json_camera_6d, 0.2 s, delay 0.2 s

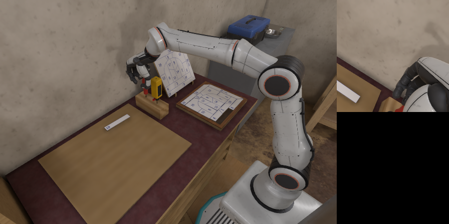R -136 -126 925, 0 75 66, -73 -45 52, 17, tips 24 40 154, 24 94 157, 9 61 106, -14 57 94, -31 56 84. Base. Camera 744, 1 -74 -67
{"arm": {"position": [-0.136, -0.126, 0.925], "rotation": [-0.686, 0.483, -0.544, -0.727, -0.452, 0.516], "gripper": 0.017, "thumb": [0.024, 0.040, 0.154], "index": [0.024, 0.094, 0.157], "middle": [0.009, 0.061, 0.106], "ring": [-0.014, 0.057, 0.094], "little": [-0.031, 0.056, 0.084]}, "base": [0.000, 0.000, 0.000]}

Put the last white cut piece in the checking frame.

{"arm": {"position": [-0.202, -0.050, 0.956], "rotation": [-0.692, 0.475, -0.543, -0.721, -0.458, 0.519], "gripper": 0.016, "thumb": [0.025, 0.040, 0.154], "index": [0.024, 0.094, 0.157], "middle": [0.009, 0.062, 0.106], "ring": [-0.014, 0.058, 0.093], "little": [-0.030, 0.056, 0.084]}, "base": [0.000, 0.000, 0.000]}
